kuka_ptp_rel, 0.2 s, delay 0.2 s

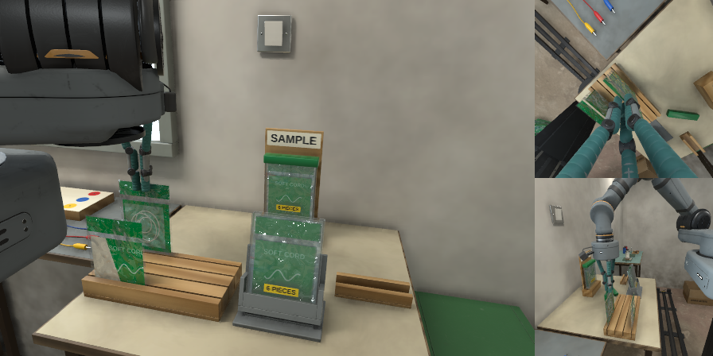R joints 66 -92 40 100 -11 48 104, 463 32 991, -3 0 -100, 100 -2 -3, 7. Torso joints 870. Camera -135 -344 1233, 93 19 -32, 21 -98 2

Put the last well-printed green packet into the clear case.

PTP_REL {A1 -2.23, A2 2.47, A3 -5.00, A4 -3.73, A5 -3.51, A6 10.98, A7 -3.52}
GRIP(0.0)
